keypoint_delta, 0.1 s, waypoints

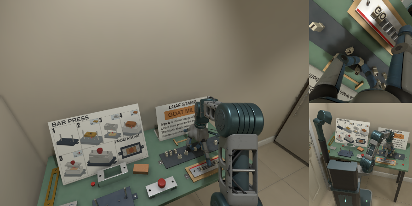R 231 658 578, 0 100 0, -95 0 -31, 12, tips 0 -15 157, 124 0 139, 0 16 158, -123 0 139. Base. Camera 1474, 0 53 85, 100 0 0

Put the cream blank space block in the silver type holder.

R500465500489500496511500504t500504499i490500508m500493497r509500507 B500500500
